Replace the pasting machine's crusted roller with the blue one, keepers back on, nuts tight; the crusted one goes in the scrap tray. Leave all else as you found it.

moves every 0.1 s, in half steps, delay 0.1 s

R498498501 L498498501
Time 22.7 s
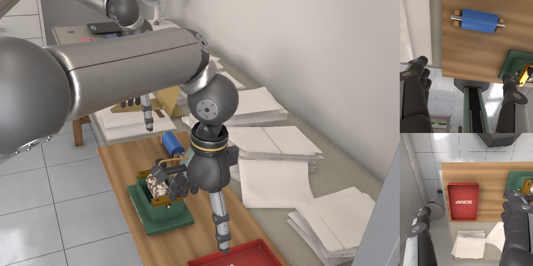C532 R512631386501600501453500588126t500425645i523574647m500574647r477574647e462546329 L470647501500600500546500411126t500576645i523426647m500426647r477426647e400555525

Ri500503499r500503499
Ri500511495r500511495
Ri500517491r500517491
Ri500519489r500519489
Ri500516489r500516489
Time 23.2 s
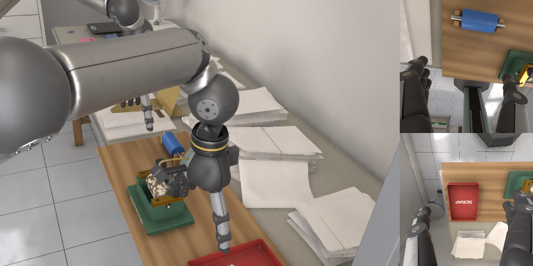C532 R512631386500600501453500588126t500425645i523586641m500574647r477586641e462546329 L470647501499600500546501411126t500576645i523426647m500426647r477426647e400555525

Ri500512491r500512491
Ri500508493r500508493
Ri500505496r500505496
hold
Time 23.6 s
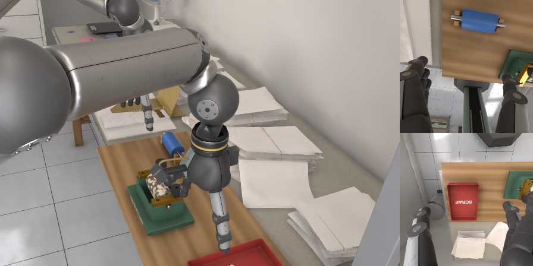C532 R512631386500600501453500588126t500424645i523601630m500574647r477601630e462546329 L470647501499600500546501411126t500576645i523426647m500426647r477426647e400555525

B500504500
B501515500
B502530500
B503542500
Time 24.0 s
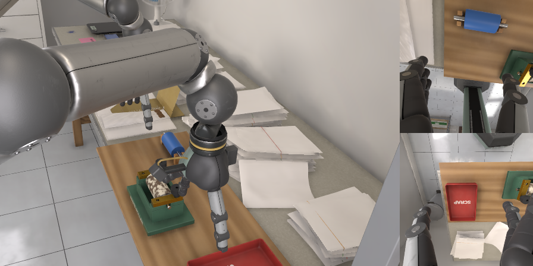C532 R511632389500600501453499588126t500424645i523603629m500574647r477603629e461546331 L468646504499600501545501411126t500576645i523426647m500426647r477426647e399555527

B503553500
L495500504 B504558500
B504558500
B504555500
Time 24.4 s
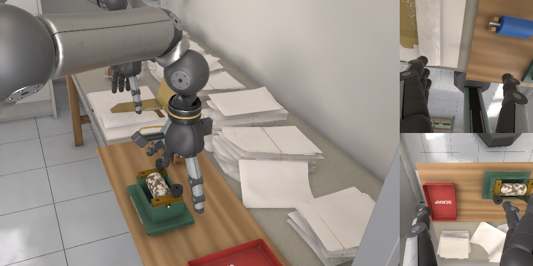C532 R501631412501600500453500588126t500424645i523603629m500574647r477603629e452546352 L458647527500600500546500411126t500576645i523426647m500426647r477426647e390555547

B503548500
B502538500
B501525500
B501511500
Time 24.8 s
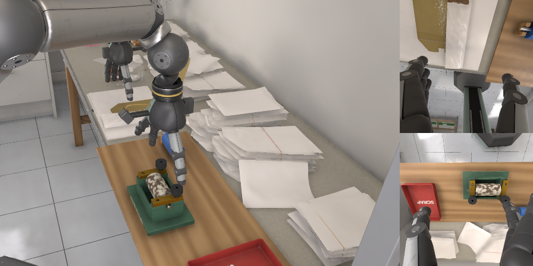C532 R493631430501600500453500588126t500424645i523603629m500574647r477603629e444546371 L450647545500600500546500411126t500576645i523426647m500426647r477426647e382555567

hold
R502502491
hold
hold
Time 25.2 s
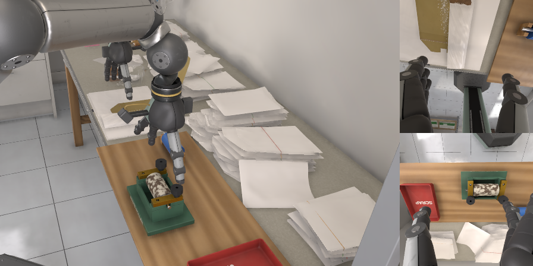C532 R493632430500600501453499588126t500424645i523603629m500574647r477603629e443546373 L450647545499600501546501411126t500576645i523426647m500426647r477426647e381555569

hold
hold
hold
hold
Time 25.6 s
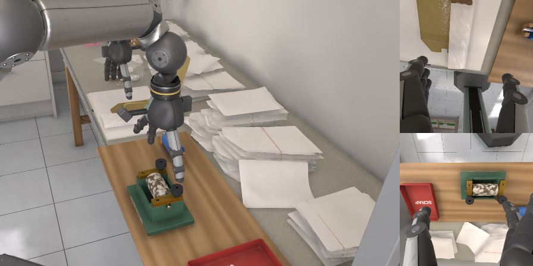C532 R492631431500600500453500588126t500424645i523603629m500574647r477603629e443546373 L450647546500600500546500411126t500576645i523426647m500426647r477426647e381555569

hold
hold
R498496499502498499500
R499496496504496499500
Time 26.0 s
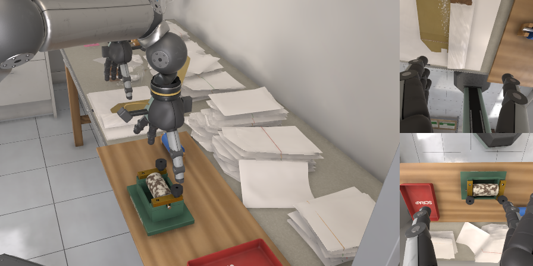C532 R492631430500600501453500588126t500424645i523603629m500574647r477603629e443546373 L450647546499600500546501411126t500576645i523426647m500426647r477426647e381555569

R500494492506496498500e494498491
R500494492506494498500e489496489
R500494492508492498500e488500485
R501492489510490497500e486504479
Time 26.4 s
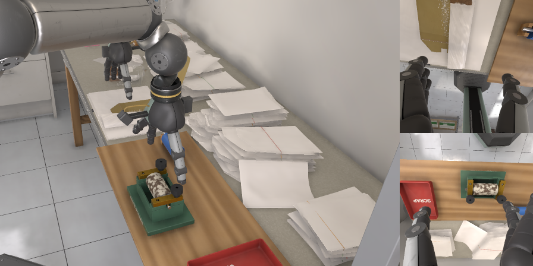C532 R493630429501600505449496586126t500424645i523603629m500574647r477603629e441546370 L450647546500600500546501411126t500576645i523426647m500426647r477426647e381554569

R501492487512488499500e485504475
R500494485514486498500e482504474
R501492487515486496500e479506470
R499492488515484494500e478510467
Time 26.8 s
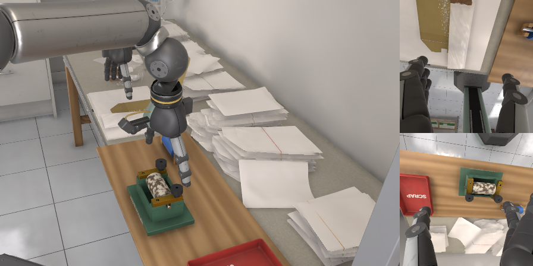C532 R494629426502599515441489580126t500424645i523603629m500574647r477603629e437547364 L450647546499600500546501411126t500576645i523426647m500426647r477426647e381555569

R497492488517482493500e478514465
R497492490521480492500e475516463
R496494493523478492500e475520463
R493494496525476491500e475524461
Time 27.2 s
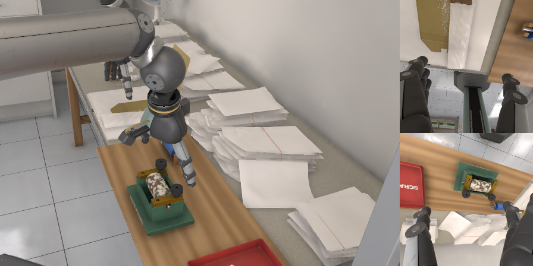C532 R494628424504596529430482569126t500424645i523603629m500574647r477603629e431550356 L450647546499600500546501411126t500576645i523426647m500426647r477426647e381555569

R492492500526474489500e477528461
R491492505527472486500e477532461
R488494509529470484500e479538462
R487492514530468481500e481544462
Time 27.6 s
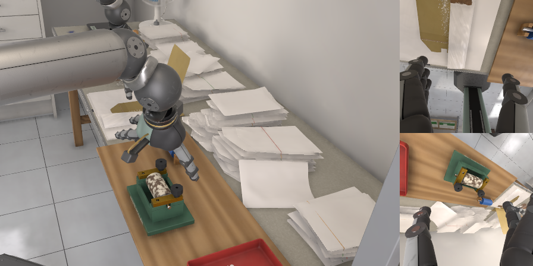C532 R493626424504587548416477549126t500424645i523603629m500574647r477603629e424556346 L450647546499600500546501411126t500576645i523426647m500426647r477426647e381555569

R486492518530468481500e486548462
R485492521532470481500e489552466
R485494521530474481500e492556469
R487496522530476481500e498564471
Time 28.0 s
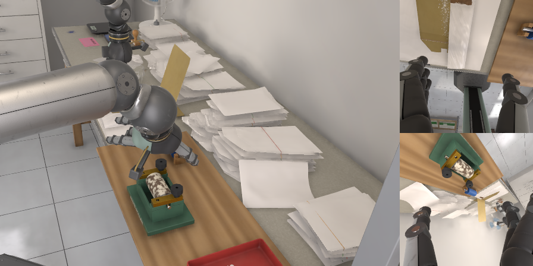C532 R490625428502573568404482522126t500424645i523603629m500574647r477603629e420567338 L450647546499600500546501411126t500576645i523426647m500426647r477426647e381555569

R489502522527482486500e506566478
R492510523525486491500e511568480
R494518524520490497500e519570486
R495524526516492500500e529574498
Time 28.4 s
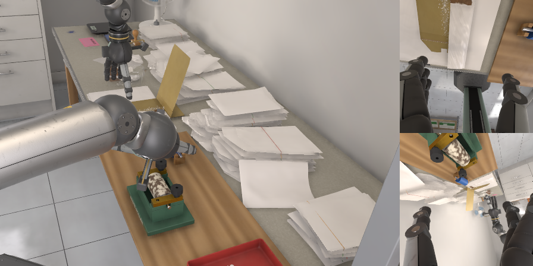C532 R489626433499558581401488507126t500424645i523603629m500574647r477603629e420580332 L450647546500600500546501411126t500576645i523426647m500426647r477426647e381555569

R496528530513492503500e534568503
R494532537508492506500e542562511
R489534544504490507500e549558520
R487532549502488508500
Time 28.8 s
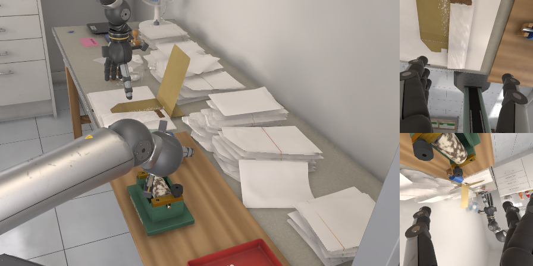C532 R488633440492551586401485499126t500424645i523603629m500574647r477603629e427595332 L450647546500600500546501411126t500576645i523426647m500426647r477426647e381555569

R484530554500486506500
R480526557497484503500e556536537
R477524558494482502500e559522540
R476520556491480498500e558508546
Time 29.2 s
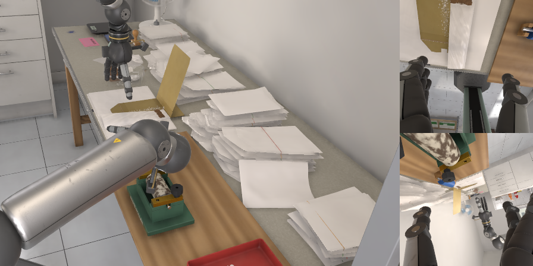C532 R484640453480551584403481488126t500424645i523603629m500574647r477603629e439605339 L450647546500600500546501411126t500576645i523426647m500426647r477426647e381555569

R475520552489480497500e557502549
R476518548486480495500e555492551
R476516542484480494500e554482552
R479514537481482493500e548472553
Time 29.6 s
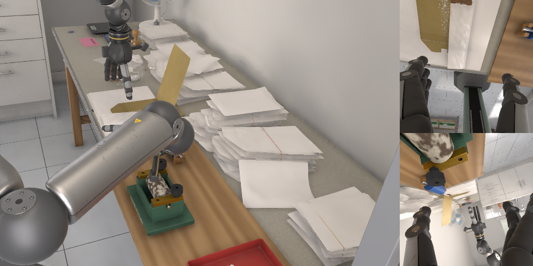C532 R479645464468558575405481475126t500424645i523603629m500574647r477603629e450605349 L450647546499600500546501411126t500576645i523426647m500426647r477426647e381555569

R483514529480482489500e543468552
R487512520478482487500e539460552
R491510513478484487500e531454554
R495508505477486485500e525452547
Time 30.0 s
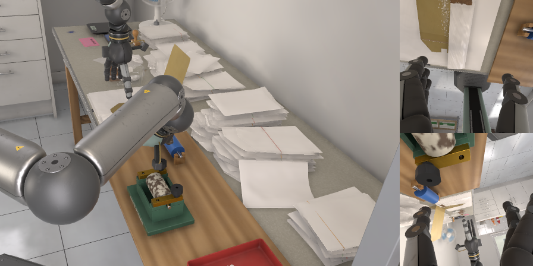C532 R476649469464571560408483464126t500424645i523603629m500574647r477603629e459598360 L450647546499600500546501411126t500576645i523426647m500426647r477426647e381555569

R502504499475488484500e521448548
R507500494474490482500e515442548
R511498487474492482500e509444541
R516494481477492484500e505444540
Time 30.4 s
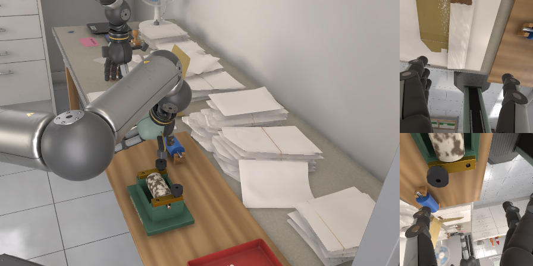C532 R478650468469585543410488459126t500424645i523603629m500574647r477603629e464586370 L450647546499600500546501411126t500576645i523426647m500426647r477426647e381555569

R519490478477494484500e500442539
R520488476476496482500e495442536
R521484471477498484500e492446533
R521480471479498485500e491452529
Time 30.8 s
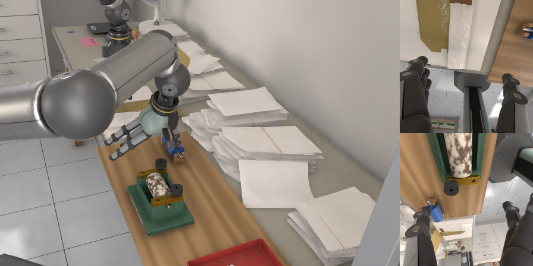C532 R482649463479594526410492457126t500424645i523603629m500574647r477603629e463574377 L450647546499600500546501411126t500576645i523426647m500426647r477426647e381555569

R523480471481500484500e489454528
R521480471481500484500e488458524
R519478472484500486500e487462522
R518476474486502487500e487466520
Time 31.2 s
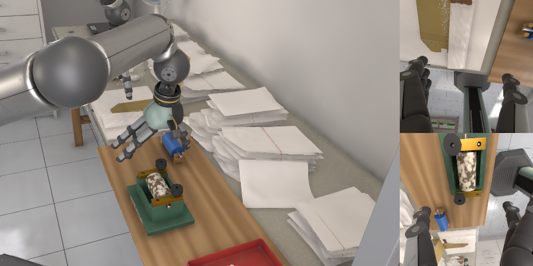C532 R488645456489599512410496458126t500424645i523603629m500574647r477603629e460564382 L450647546499600500546501411126t500576645i523426647m500426647r477426647e381555569

R516478477487502489500e488470518
R513480480489502491500e490474517
R510482483492502492500e491478513
R506486486492502494500e493484512
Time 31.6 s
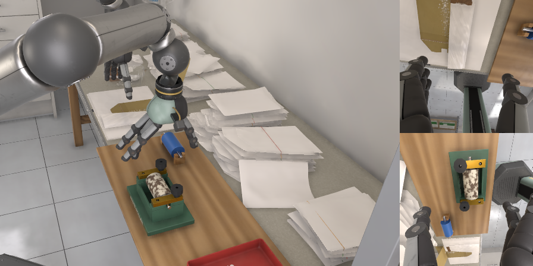C532 R492640450498600503409499460126t500424645i523603629m500574647r477603629e457556385 L450647546499600500546501411126t500576645i523426647m500426647r477426647e381555569

R505490488495500495500e497488511
R502492493497500497500
hold
hold
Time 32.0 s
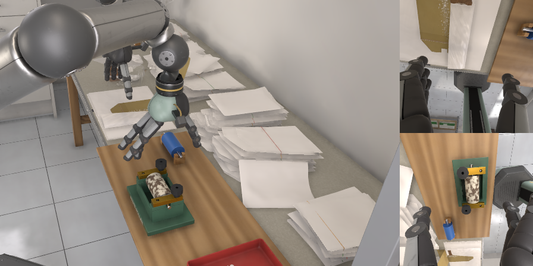C532 R493639449500600500408500460126t500424645i523603629m500574647r477603629e456554385 L450647546500600500546501411126t500576645i523426647m500426647r477426647e381554569

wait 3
R496496499
hold
R496498501
hold
hold
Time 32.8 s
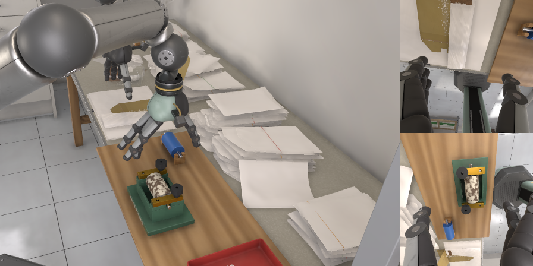C532 R493638449500600500408500460126t500424645i523603629m500574647r477603629e456554385 L450647546500600500546501411126t500576645i523426647m500426647r477426647e381554569

R498496501
R498490501 L498492501
R498478499e502482506 L498478501e504484499
R498466499e504466505 L496466501e504468499
R496456501e502458508 L496456499e504458499
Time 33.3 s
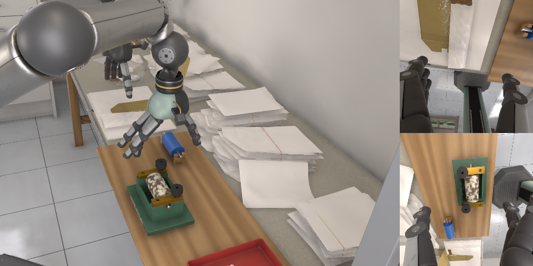C532 R493635449500600500408500460126t500424645i523603629m500574647r477603629e455550385 L450643546499600500546500411126t500576645i523426647m500426647r477426647e381550569

R496450499e500456508 L498450499e503458497
R498448501e500456506 L498448501e503456495
R498456501e502460508 L498456501e503460497
R498458501e504460507 L498458501e504462499
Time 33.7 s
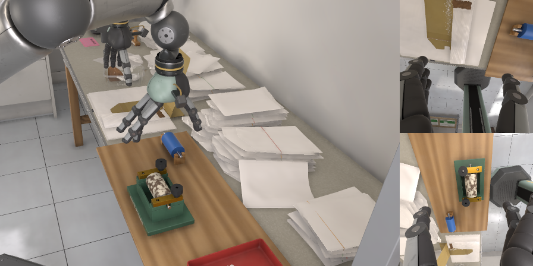C532 R493626449500600500408500460126t500424645i523603629m500574647r477603629e455542385 L450634546500600500546501411126t500576645i523426647m500426647r477426647e380543569

R498460499e504462505 L498460501e504462499
R498458499e504460505 L498458501e504462499
R496458499e504460505 L496458499e504462499
R496456501e504458507 L498458499e504460499
